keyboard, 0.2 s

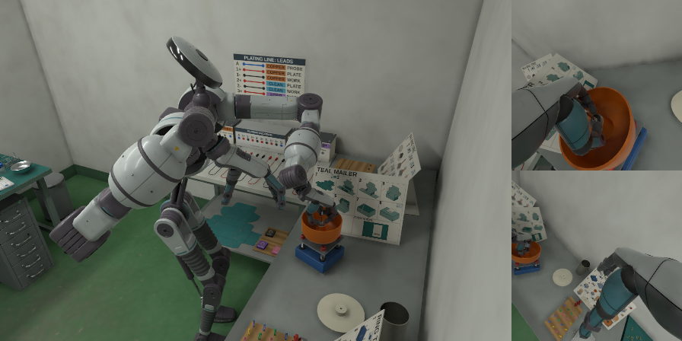R -28 553 789, 1 100 0, 99 -1 -11, 119, tips 21 -14 152, 30 130 154, 6 130 155. L 239 941 1167, 2 100 -8, -97 0 -24, 9, tips 25 -36 135, 26 -76 136, 9 -56 79. Base. Camera 1127, -2 51 86, 100 3 0

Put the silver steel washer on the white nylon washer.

L> f1 x9
